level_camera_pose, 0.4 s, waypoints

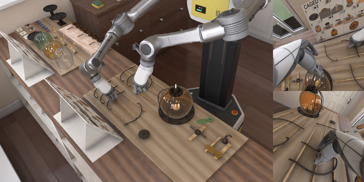R -248 1102 1124, 19 97 16, 62 0 -79, 7, tips 17 34 123, 18 68 124, 6 47 80, -11 43 71. L -58 889 970, 12 91 39, 54 -39 75, 25, tips 15 -22 122, 17 -79 123, 7 -47 80, -11 -43 71. Base. Camera 1903, -7 69 72, 99 10 0
R438775531519597516562500421007t500500500i500500500m500500500r500500500 L486722493512591539554461575025t500500500i500500500m500500500r500500500 B500500500

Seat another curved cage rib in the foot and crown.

R438776531519597516562500421007t500499500 L483726494509588547560457568025i500499500
